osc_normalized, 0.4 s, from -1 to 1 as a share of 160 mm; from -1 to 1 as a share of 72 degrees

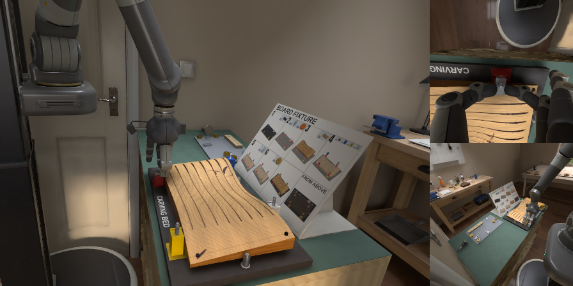R 314 -299 62, 0 2 -100, 19 98 1, 12, tips 0 -20 158, 30 104 173, 0 15 160, -30 100 174. Base. Camera 71 -995 407, 49 81 -32, 87 -49 9

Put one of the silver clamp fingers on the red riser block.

[0.000, -0.001, 0.005, 0.000, 0.000, 0.000, 0.86, 0.000, -0.026, 0.010, 0.000, 0.000, 0.000, 0.000, 0.020, 0.012, 0.000, 0.000, 0.000, 0.000, 0.000, 0.000]
